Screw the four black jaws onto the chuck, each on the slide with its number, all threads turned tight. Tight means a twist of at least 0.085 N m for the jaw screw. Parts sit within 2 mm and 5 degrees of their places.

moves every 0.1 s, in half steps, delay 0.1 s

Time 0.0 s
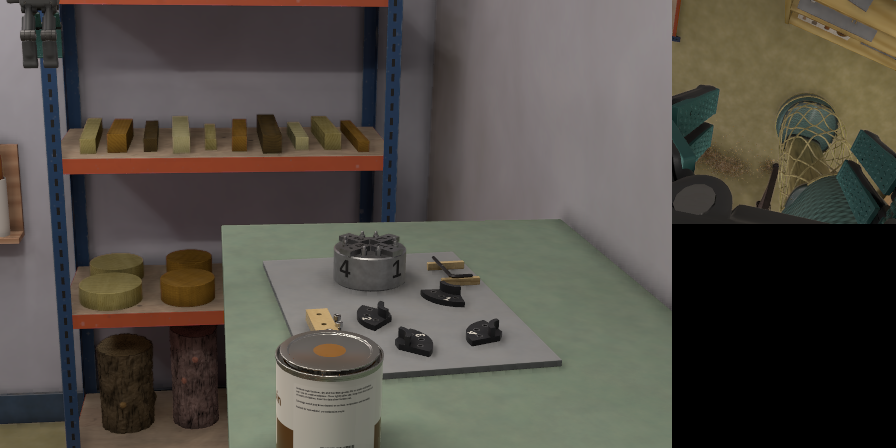C517 R382552641500600500522500402112e418491526

hold
R500494500
R500482500e500482500
R500466500e500464500
R498452500e500454500
R498446500e498454500
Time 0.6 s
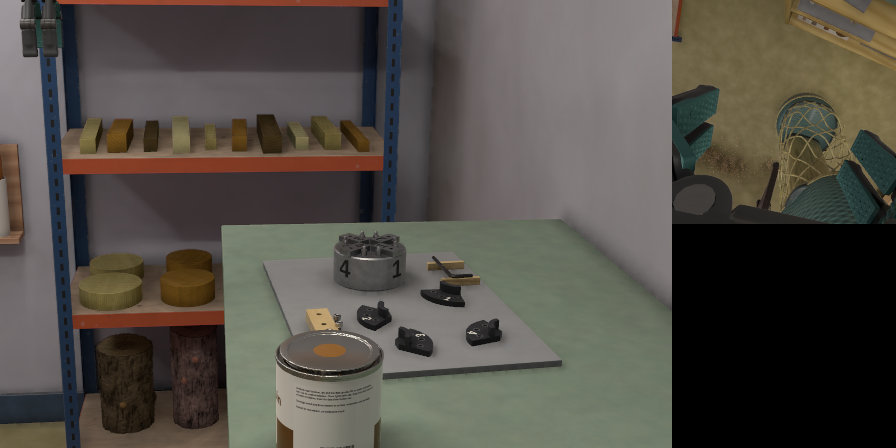C517 R382547641500600500522500402112e418487526

R500450500e498456500
R500460500e500460500
R500462500e500460500
R500464500e502460500
R500474500e504466502
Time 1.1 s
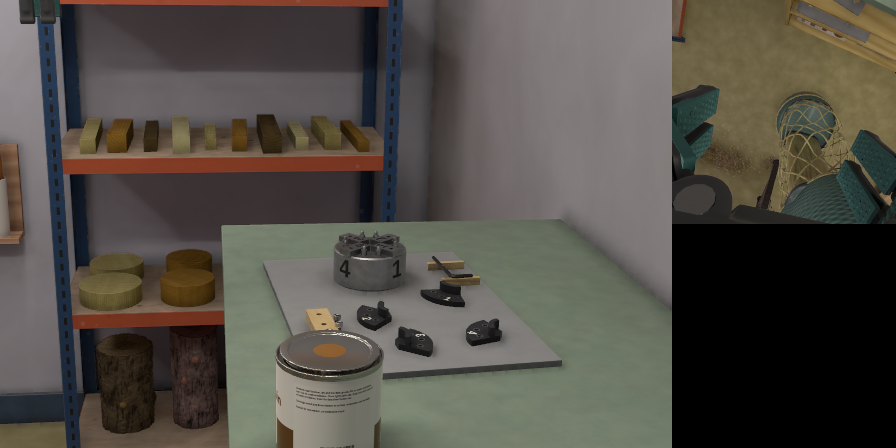C517 R382534641500600500522500402112e417475526

hold
hold
R500500500
hold
hold
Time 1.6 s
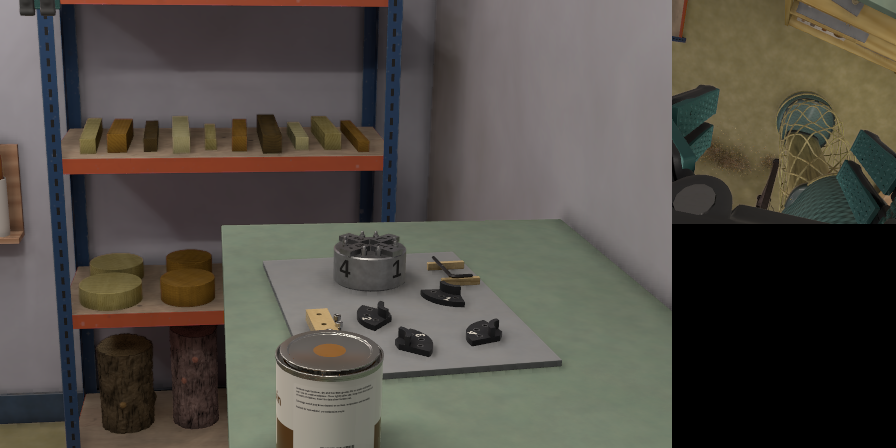C517 R382532641500600500522500402112e418471526

B501500500
B507500500
B518500500
B530500501
B539500501
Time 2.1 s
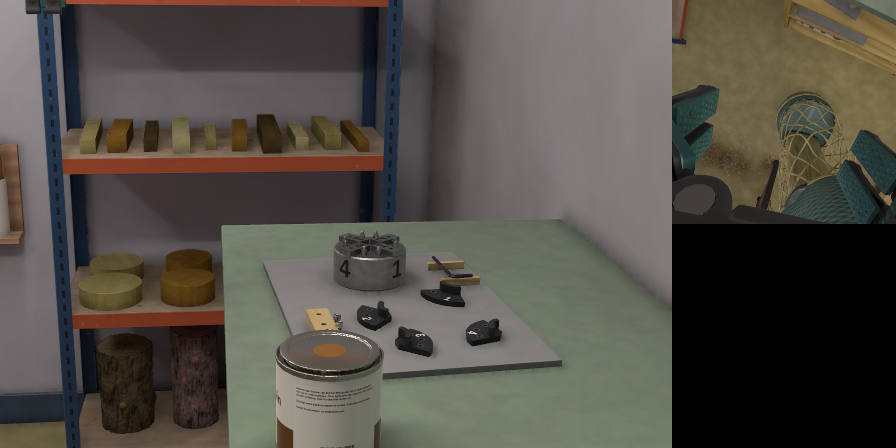C517 R386532642500600500522500402112e421471527

B547500501
B554500501
B559500501
B562500501
B562500501
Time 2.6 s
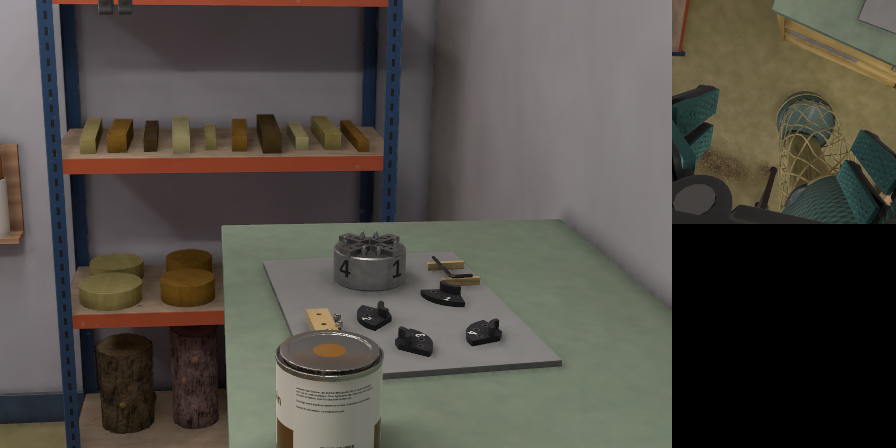C517 R413532649500600500522500403112e447471533

B559500501
B554500501
B548500501
B540500501
B530500500
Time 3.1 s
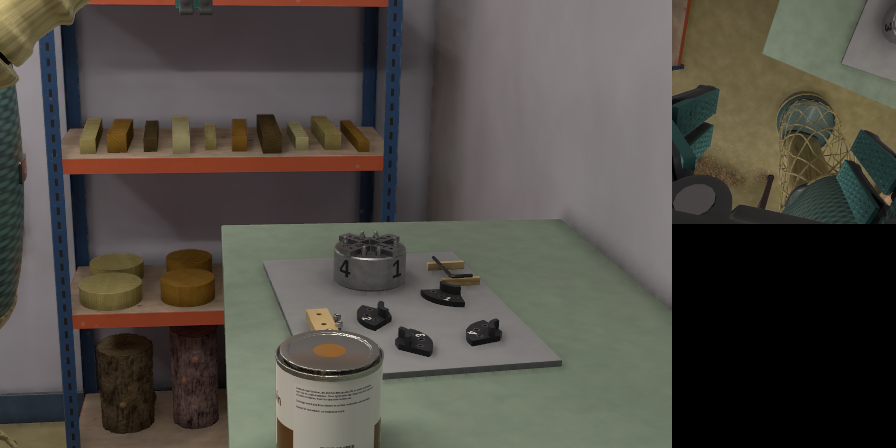C517 R442532656500600500523500403112e476471540

B518500500
B507500500
hold
hold
hold
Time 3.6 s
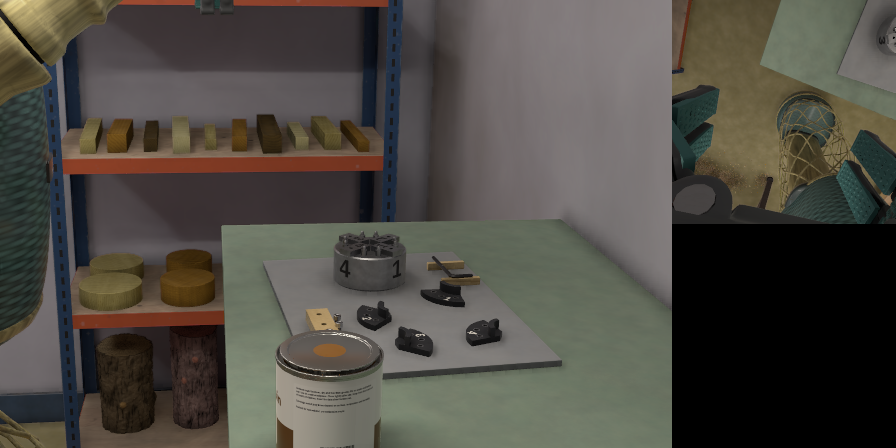C517 R448532657500600500523500403112e485471542

hold
hold
hold
R502502492500506500500
R512508482500516498494
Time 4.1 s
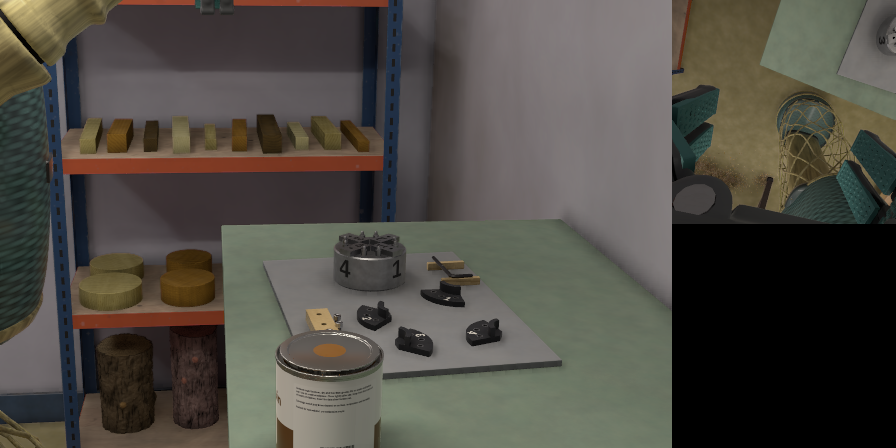C517 R448532657500600500522500403112e485471542

R526518458500540496500
R536528432500562494487
R542534414500576494500
R546538406500584492481e486452418
R546540408496588492500e476450424
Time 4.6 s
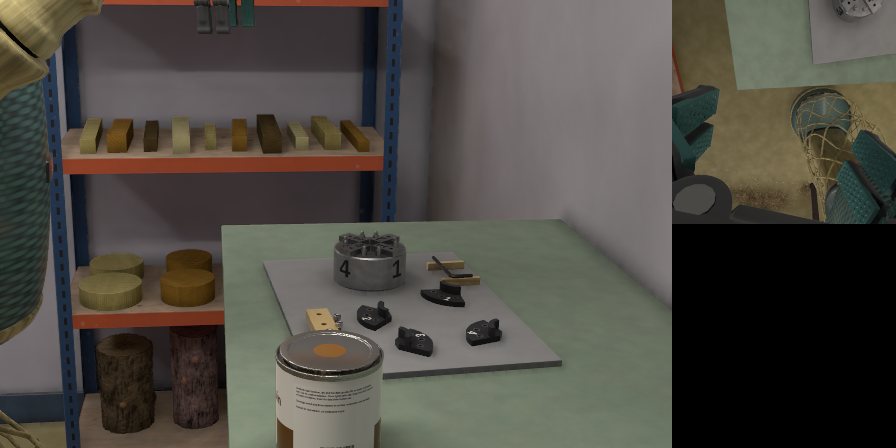C517 R457539641504600499472500404112e485465529

R542540410494590494478e472454436
R540540414494590494500
R540540414494588494494
R538542416492588496500
R538540418492588498494
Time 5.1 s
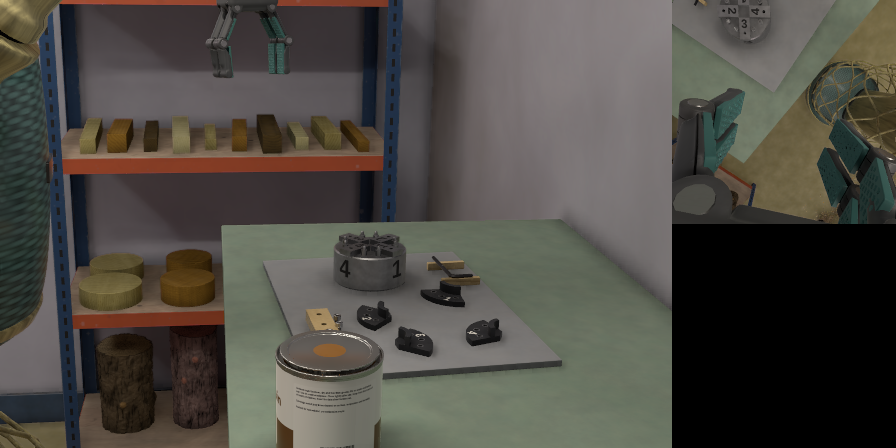C517 R468551617505599490410500457080e479453512

R536540422490588498500e476474470
R536540426490590500494e478476474
R536542430490590502500e484484474
R540542432492588502493e490492472
R544540432492588504500e494494468
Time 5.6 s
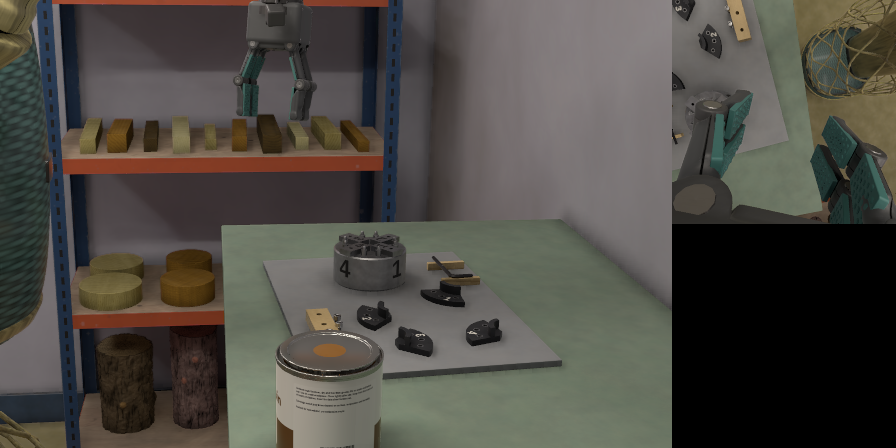C517 R478562596492598482408500538064e473447503

R544540432494588506494
R544542436494588506500e522520444
R546542436494588506494e534536428
R552542436496588508500e540546412
R554542436498588508494e534548404
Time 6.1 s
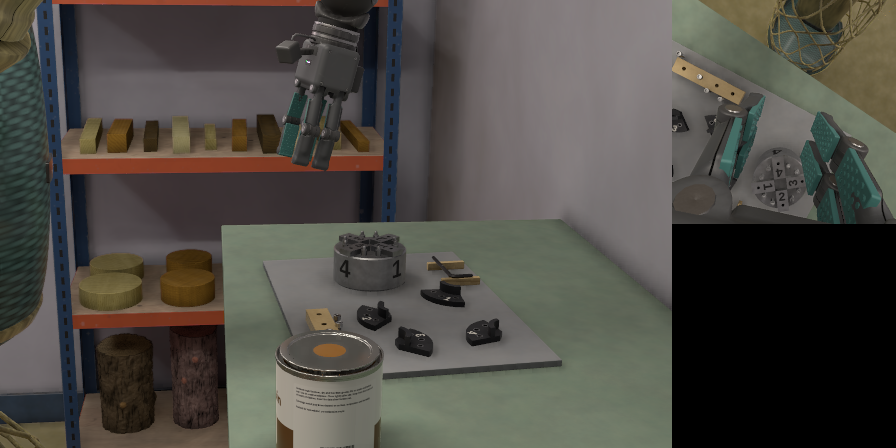C517 R490574578474596491467500594047e477451489

R554542436500588508500e530556392
R554542438500588506494e516548396
R558542436502588506500e508550392
R562542436504588506494e500548392
R562550432506590506500e494554392
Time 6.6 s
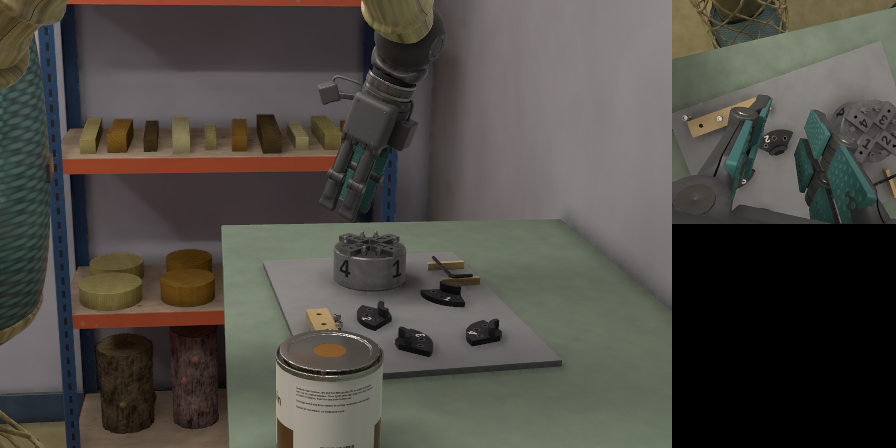C517 R506585561469594517547500588031e484465461

R562562432506588506495e488542412
R558578434506582504500
R552584444504570502500
R534564464502548502500
R518538482502526500500
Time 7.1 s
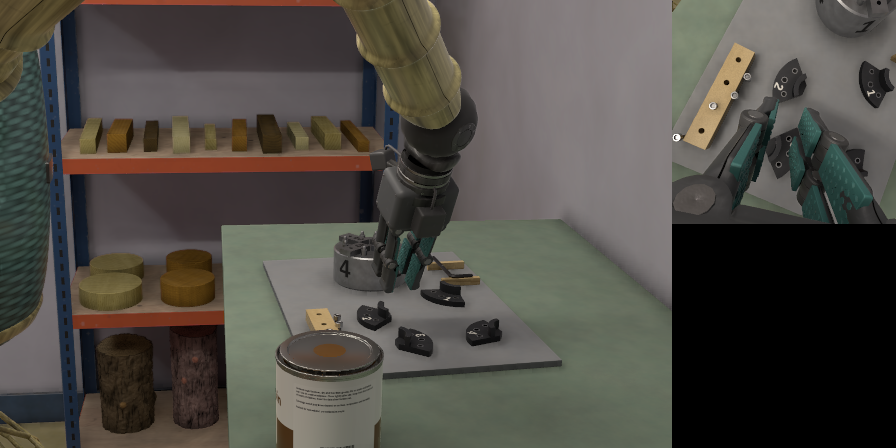C517 R521604544485591539594501533023e482475441

R508514494
hold
R498498502498500498500
R498500502
hold
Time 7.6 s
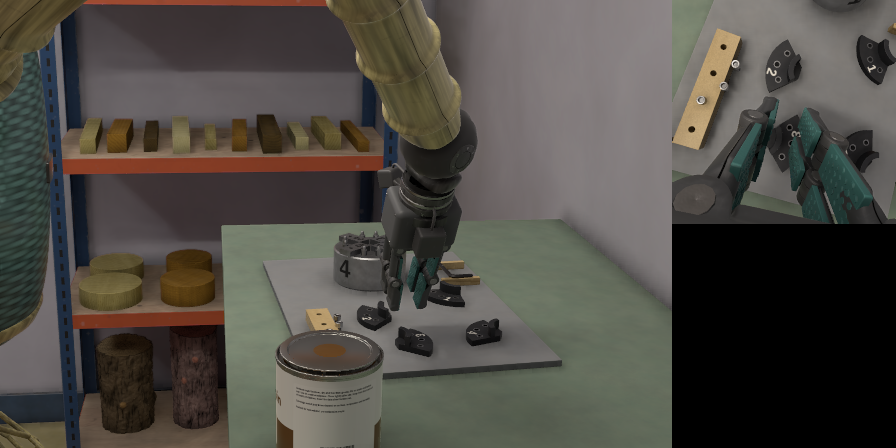C517 R523607542489591541596500526023e483476441

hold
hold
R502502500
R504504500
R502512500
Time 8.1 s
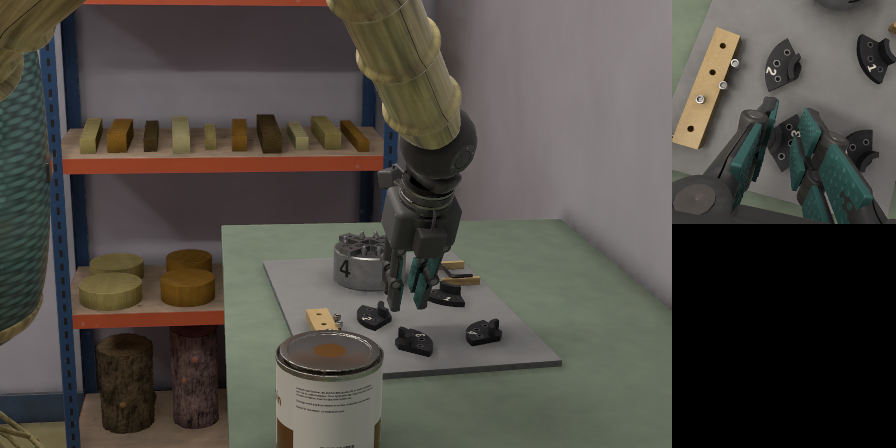C517 R523608542489591541596500526023e483476441

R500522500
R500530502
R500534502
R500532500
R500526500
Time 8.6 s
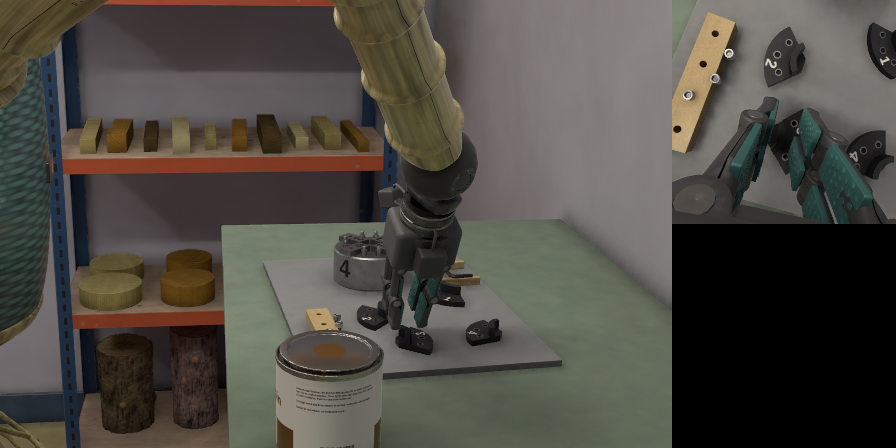C517 R523615543489591540596500527023e486479443

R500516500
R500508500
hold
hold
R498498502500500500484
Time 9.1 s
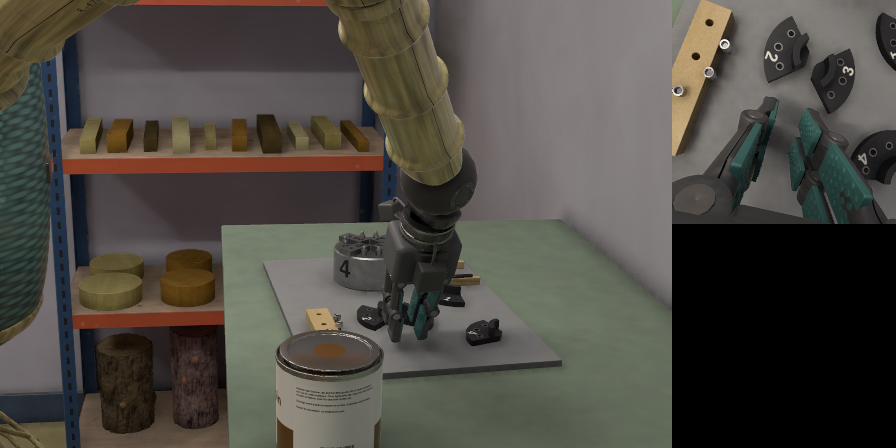C517 R523618542489591541596500526023e488481444

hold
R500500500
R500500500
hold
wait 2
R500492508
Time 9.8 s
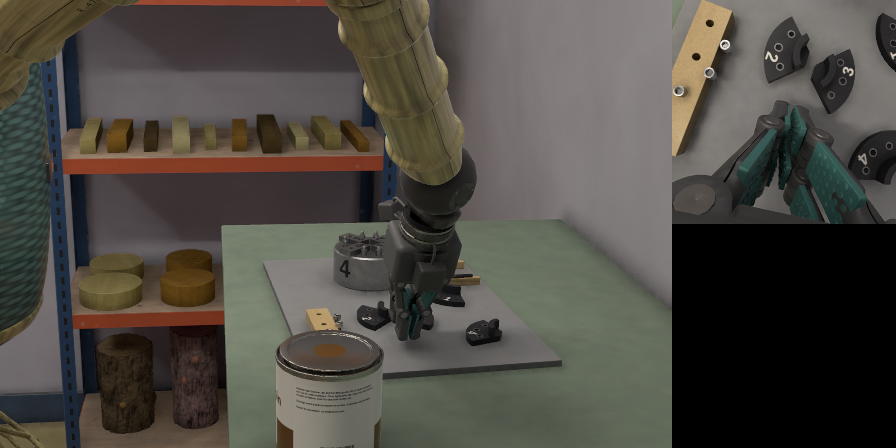C517 R523618542489591541596500526003e488481444

R500480518500500500507
R504464544500502500500e502488518
R506454570500504500513e508488530
R508464584500506500500
R506482582
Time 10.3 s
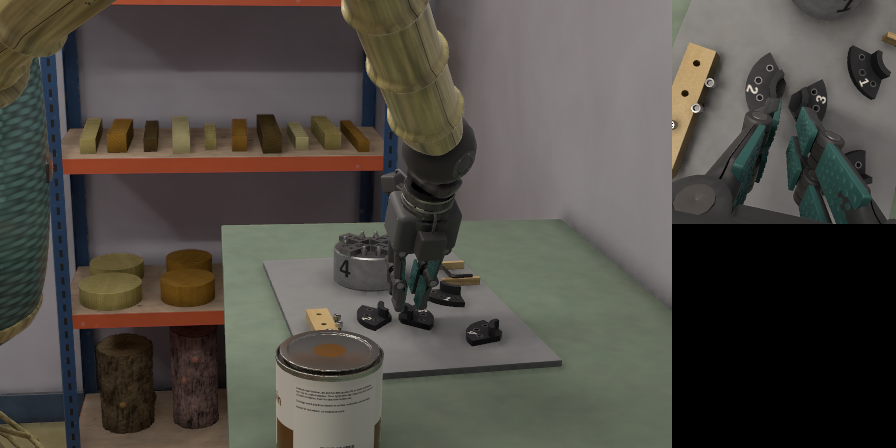C517 R524610553490591541597500524017e488479448

R504494560500502500500
R502498532502502500500
hold
R500498500
hold
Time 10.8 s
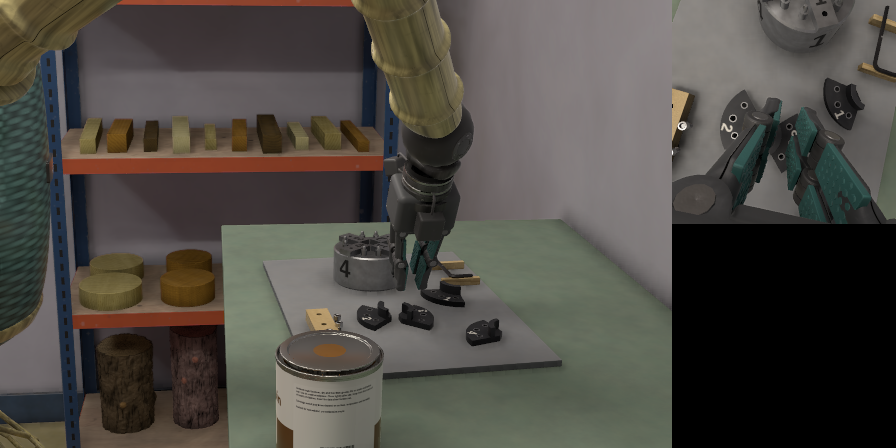C517 R525609564491591541597500522017e492477458

R500500502
hold
hold
R498504500
R498508502
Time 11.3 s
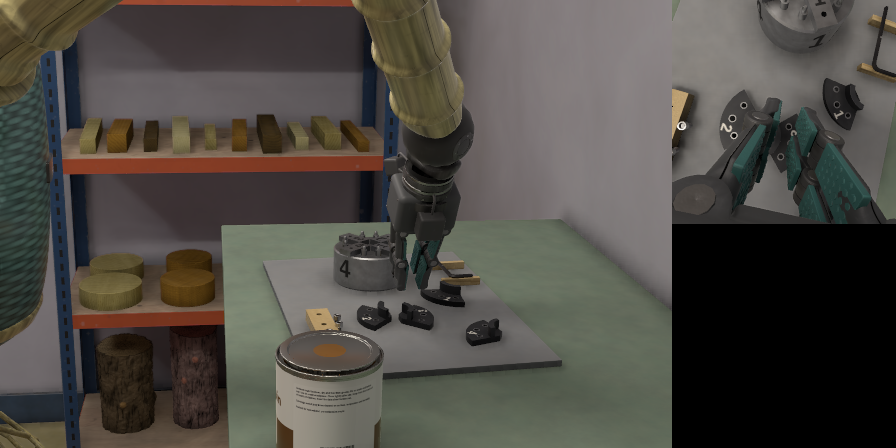C517 R525609564491590542597500523017e492477458

R500518502
R500528500
R500536500
R500534500
R500522502
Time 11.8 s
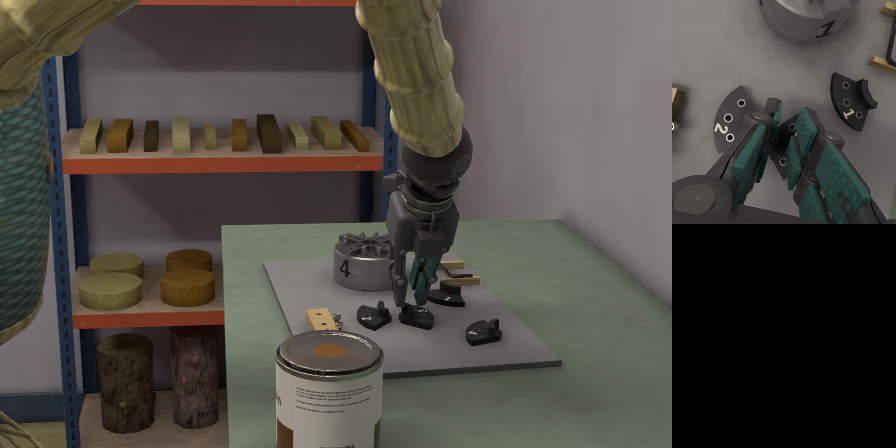C517 R525616564490590542597500523017e494480460

R500512502
hold
hold
R500498500500500500489
hold
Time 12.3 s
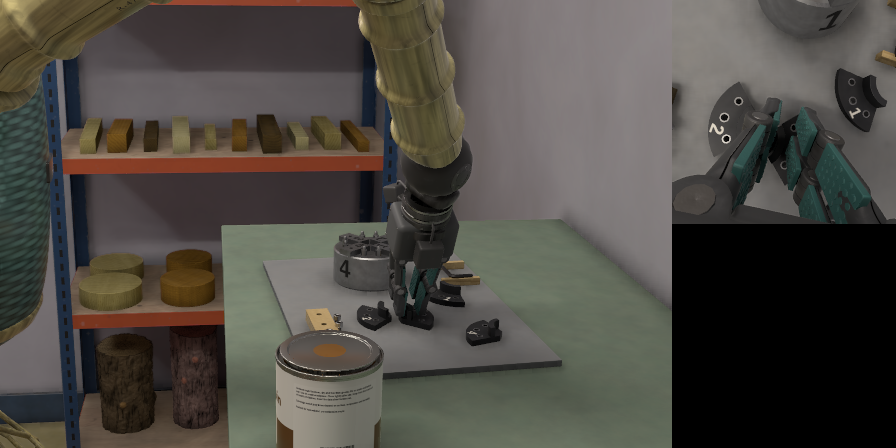C517 R525618564491590542597500523017e496482461

hold
hold
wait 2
R498492500500500500504
R498480500
R500454500
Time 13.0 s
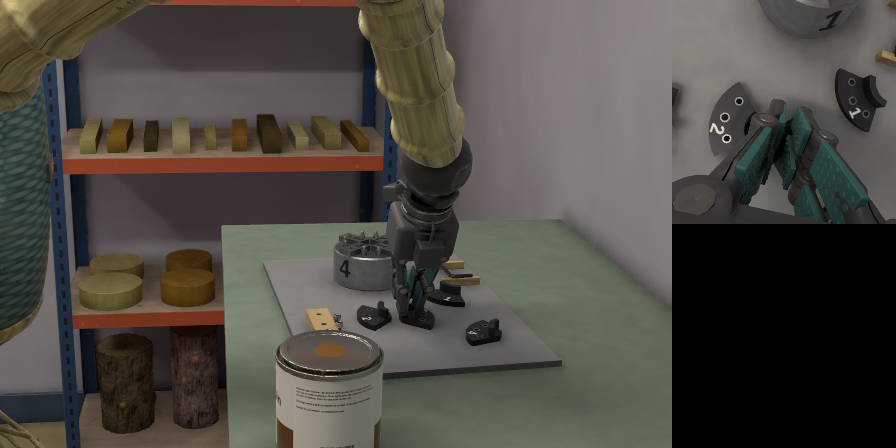C517 R525618564490590542597500523010e496482461

R498428502500498500500
R492412508498488500500
R486414518498474500500
R482436532500452500500
R478462542500434502500
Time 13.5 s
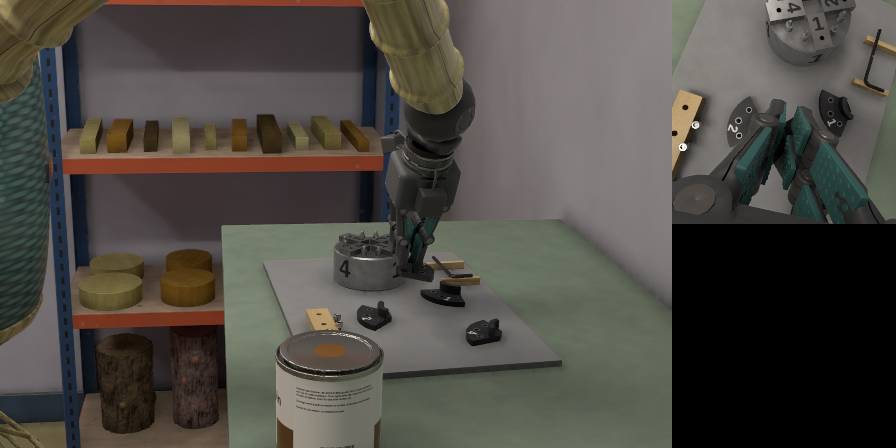C517 R524600566487591540595500531010e490475456

R476484546500424502500
R474496550502422500500
R472500552502422500500
R474500552500422500500
R476500552500422500500
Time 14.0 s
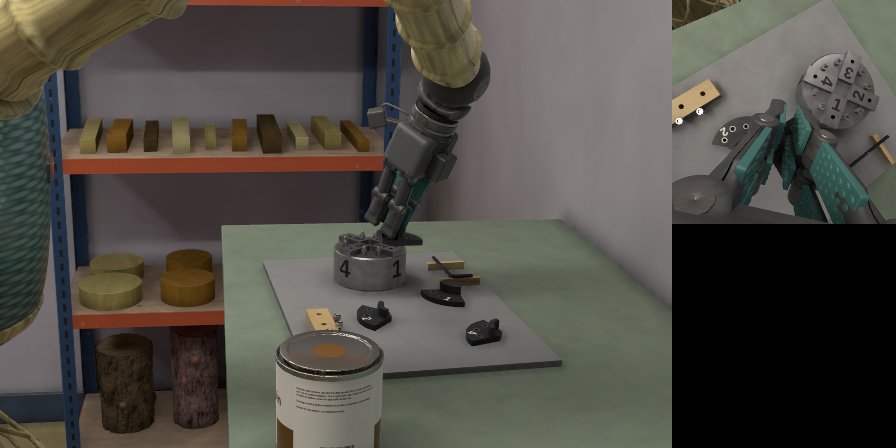C517 R517594578464591523554500584010e500487464

R478500552500422500500
R480500552500422500500
R480500552500422500500
R480500554500422498500
R480500556500424498500
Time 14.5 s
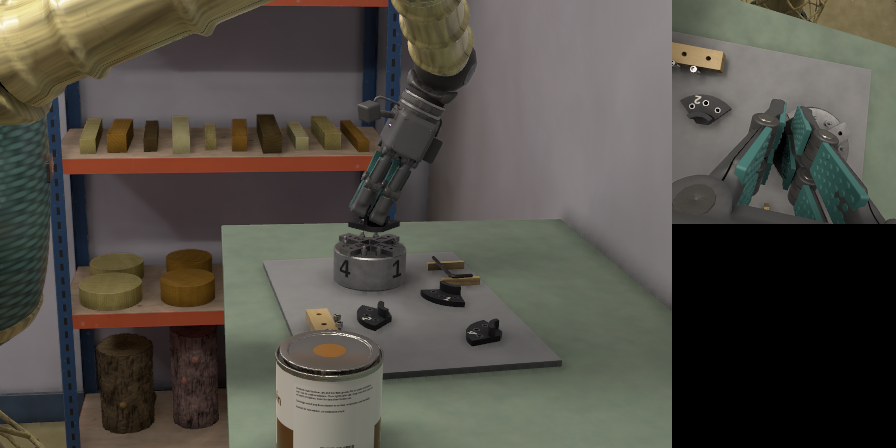C517 R512595591458590493483500599010e508495488

R482504554500430500500
R484510546500438500500
R490512532500456500500
R494512516500476500500
hold
